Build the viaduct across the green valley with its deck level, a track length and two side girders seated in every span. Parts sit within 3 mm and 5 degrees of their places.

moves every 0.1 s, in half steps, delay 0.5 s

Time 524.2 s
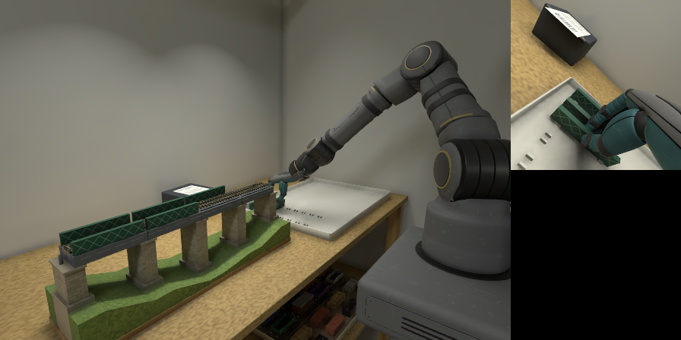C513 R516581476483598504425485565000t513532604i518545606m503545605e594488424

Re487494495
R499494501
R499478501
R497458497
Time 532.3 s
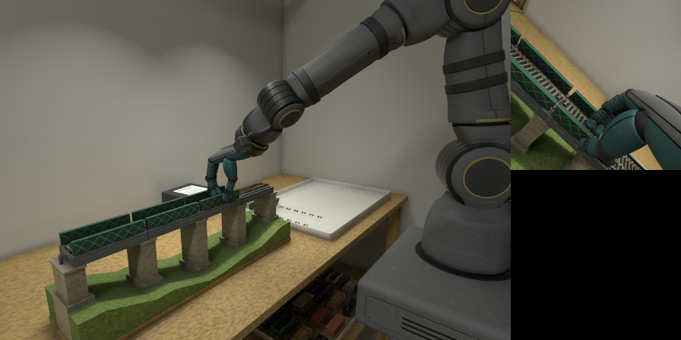C513 R483548399487599504425488565014t513526604i518553606m504553605e580468378

R523502600
R528520614499500496500
R529536618499500496500
R529544618499500493500
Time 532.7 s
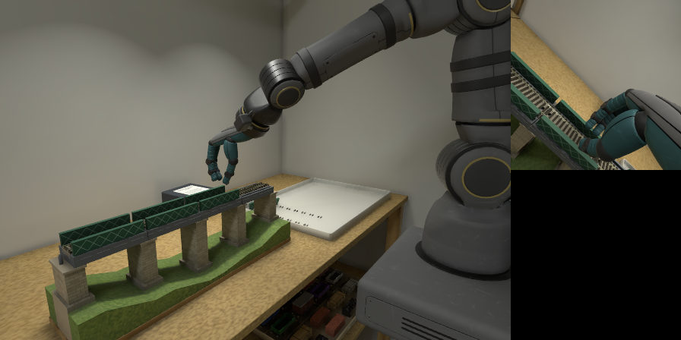C513 R484539402487599504425488565014t513526604i518552606m504553605e584468377

R527550615499500493500
R528554614499500493500
R528558614500500494500
R528560611500500494500
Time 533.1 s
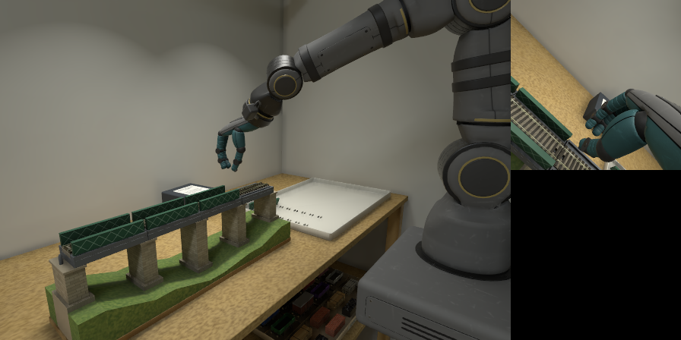C513 R488538418490599503425490565014t512526604i518552606m504553605e584468378

R527562610499500496500
R527564607499500496500
R527564607499500496500
R526564603
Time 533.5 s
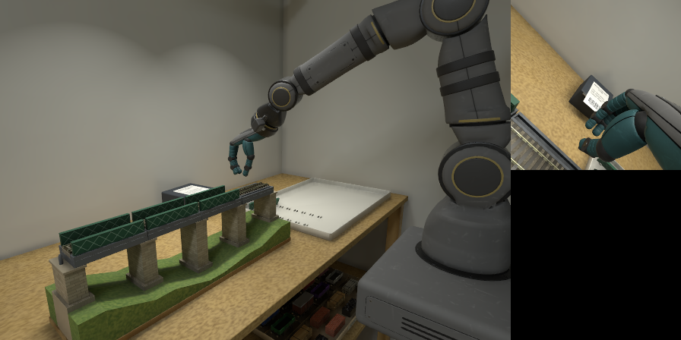C513 R493547439494600501425495565014t512526604i518553606m504553605e578470385

R524560595500500497500
R522554584
R518544568
R514534553
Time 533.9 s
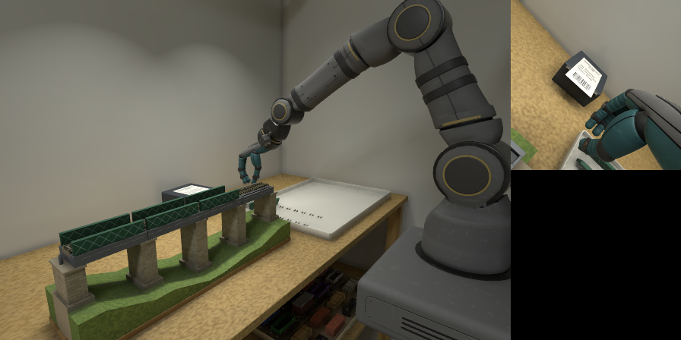C513 R498558459497600500425498566014t512526604i518552606m504553605e572474398

R509524538
R506514524
R503506511
hold
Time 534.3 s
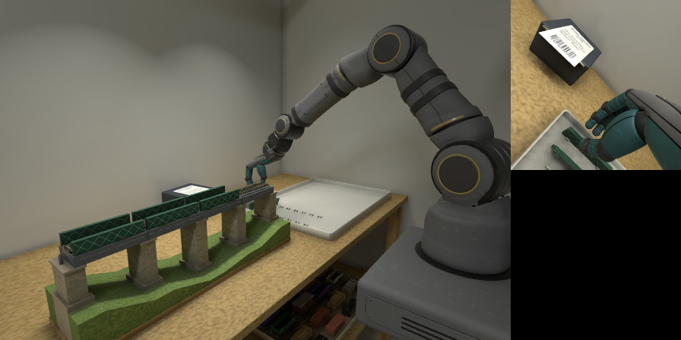C513 R503570477500600500424500565014t512526604i518552606m504553605e571483413

R500500500
hold
hold
hold
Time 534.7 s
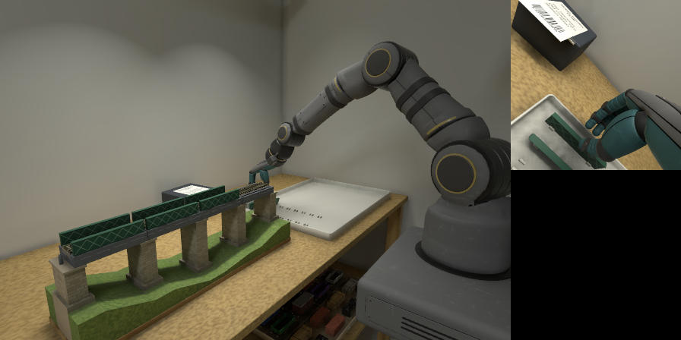C513 R505575485500600500424500565014t512526604i518552606m504553605e571488419

hold
hold
R500500497
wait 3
R501504499
R501508499
R501514499
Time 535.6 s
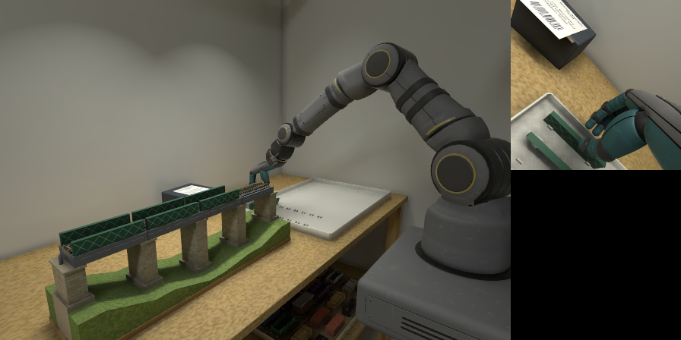C513 R505575485499600500424500565014t512526604i518552606m504553605e571488419

R503518500
R503518500
R500516500
R500512500
R500508500
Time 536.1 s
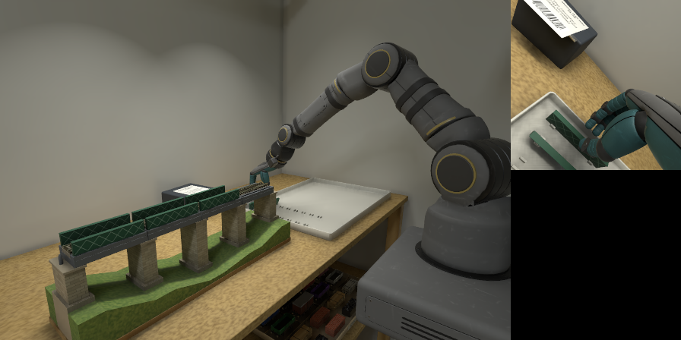C513 R505576485499600500424499565014t512526604i518552606m504553605e571488419

hold
hold
R500500500
hold
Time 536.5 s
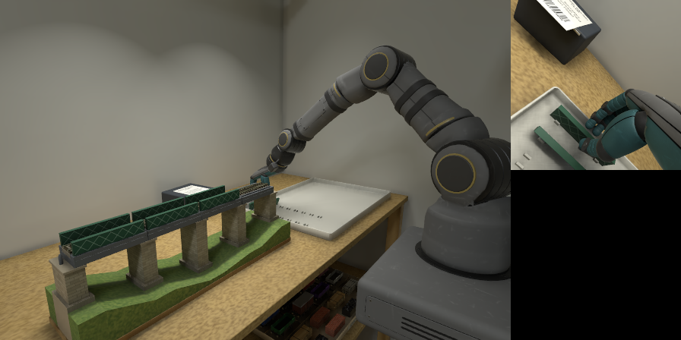C513 R505580485499600500424500565014t512526604i518552606m504553605e571490420

hold
Rt500505500i500494500m500495500
hold
Rt500505500i500493500m500495500
Rt500505500i500493499m500495500
Rt500505500m500495500
Rt500501500i499497499
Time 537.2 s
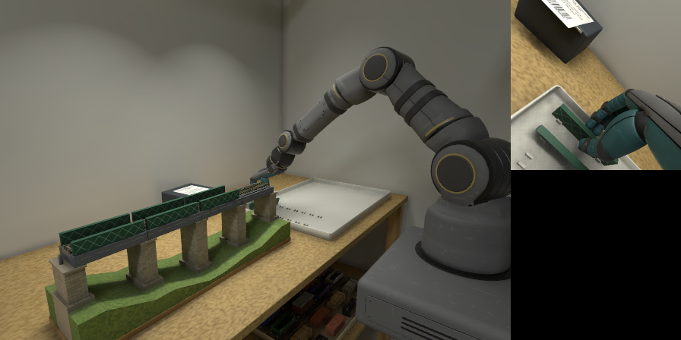C513 R506581485500600500424500565013t512526604i518552606m504552605e571490421

Rt501507497i499495498m500499499
Rt501512495i499492497m500498498
Rt502516494i499490496m500497498
Rm500496498
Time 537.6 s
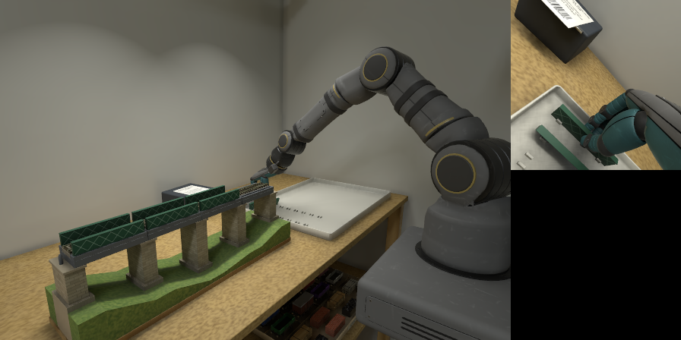C513 R506580485499600500424499565002t512531605i518545606m504546606e571490421

R500490500t501513495
R500474500i499489496
R493456490
R482446473504500502500
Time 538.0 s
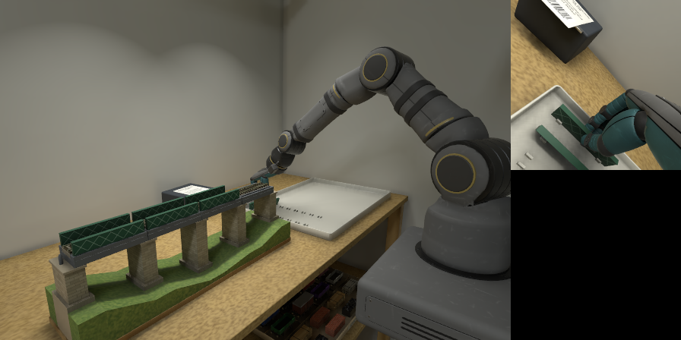C513 R505581485499600500424499565001t513532604i518545606m504546605e571490421

R465442448508500506500
R448436431514500509500
R440430419518498513500
R439428412522498515500
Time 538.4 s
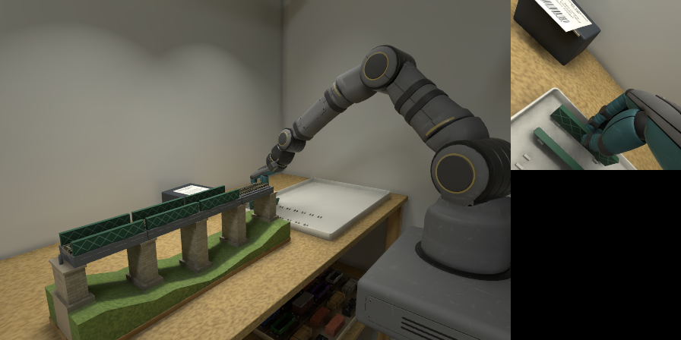C513 R505578485499600500424500566000t512532604i518544606m504546605e571490420

R451434411521500516500
R465442417519500515500
R479450426517500512500
R488456429515498510500
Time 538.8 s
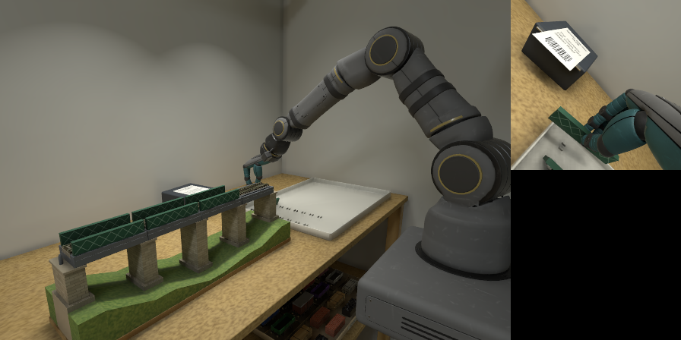C513 R498567475496600506425492565000t512532604i519544606m504546605e569483411

R498460431514498509500
R505464432514500509500
R509468434513500507500
R513470432513500507500
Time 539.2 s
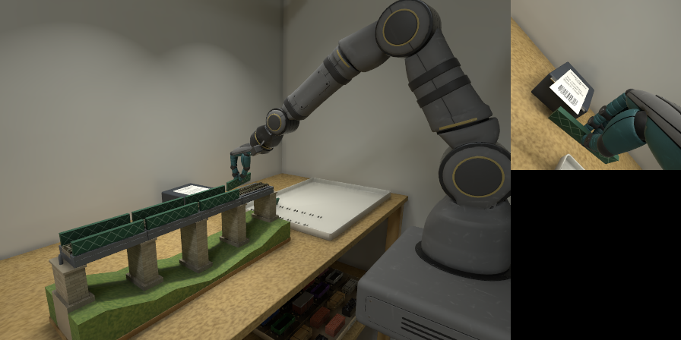C513 R489555460486597520426477563000t512532604i519544606m504546605e567475394

R519474430511500509500
R523480428510500507500
R523486431507500504500
R519494438504500502500
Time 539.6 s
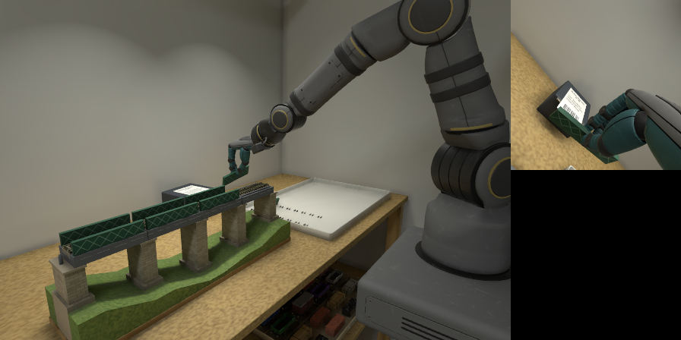C513 R489548447480594528427467560000t512532604i519544606m504546605e568472377

R511500454
R505504470t503514495i498491496m500496497
R502504487500500500500
hold
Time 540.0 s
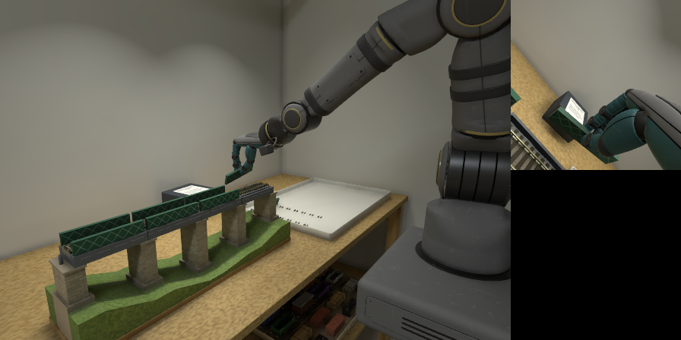C513 R492544434476591534429459558000t512532604i519544606m504546605e573471362

hold
hold
hold
hold
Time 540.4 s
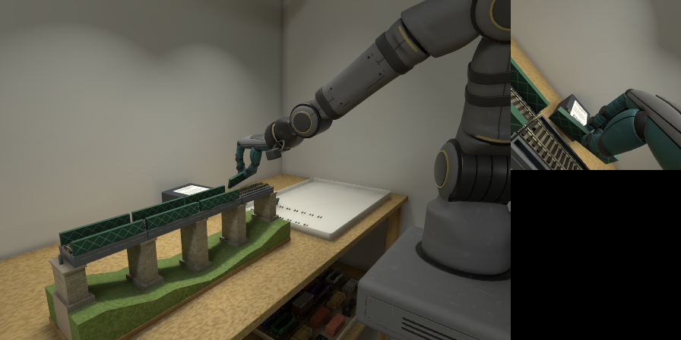C513 R494544426475590535429458557000t512532604i518544606m504546605e577474352

R500502503
hold
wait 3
Ri499493497
hold
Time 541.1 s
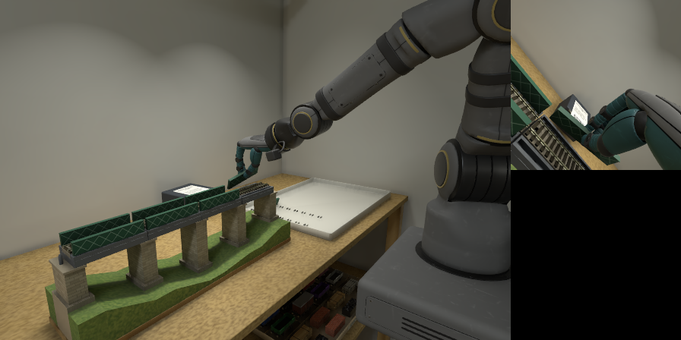C513 R494544426475590535429458557000t512532604i518544606m503546604e577474351

Rt503513495
Rm500496499
Ri500491497
hold
hold
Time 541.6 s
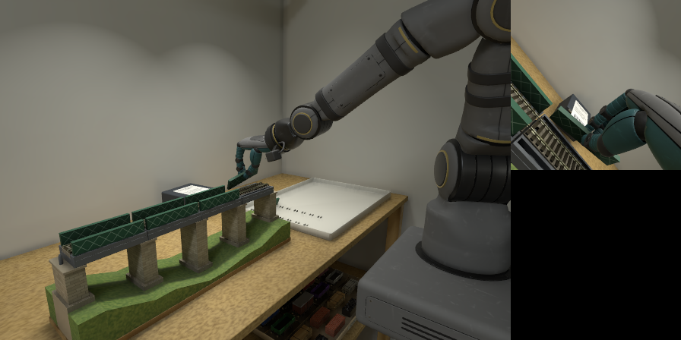C513 R494544426475590535429458557000t512532604i517544606m503546604e577474351

hold
R500506503500494503500
R500514503503490506500e513480546
R503514503501490504500e512482544
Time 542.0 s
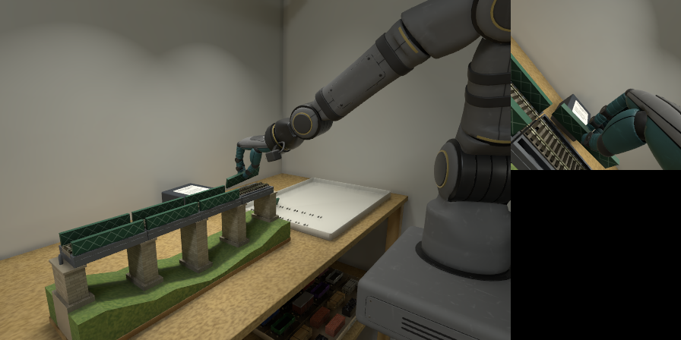C513 R494544426475590535429458557000t513533604i517546606m503546605e577474351

R501510501e504490524
R504506499
R503504497
R501500499493502493500
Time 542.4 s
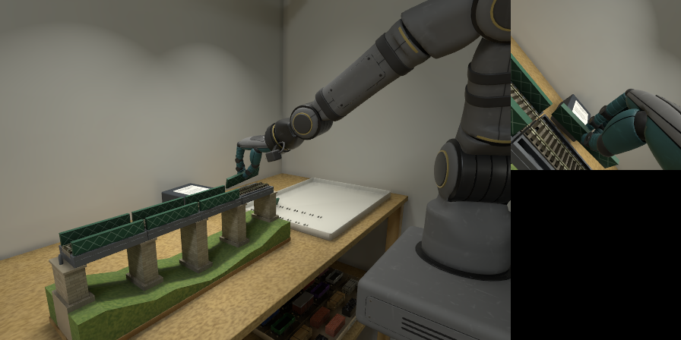C513 R494545426474590535429458556000t513533604i518545606m503546605e577474352

R494498500485502484500
R490500504477504478500
R488502508474504478500
R491504511474502481500
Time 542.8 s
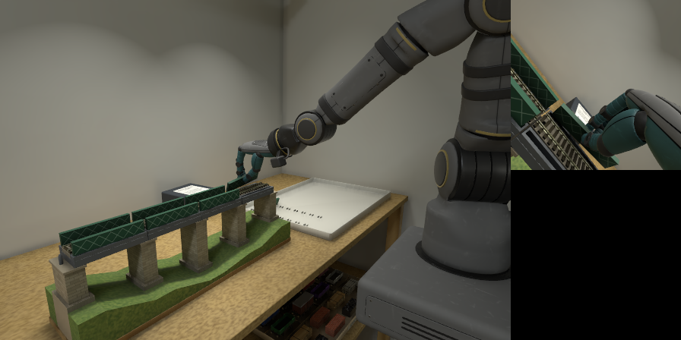C513 R494547426471589535427456553000t513533604i518545606m503546605e578471358

R494504511473502487500
R497506511476500492500
R498506510480500497500
R498502507489500500500
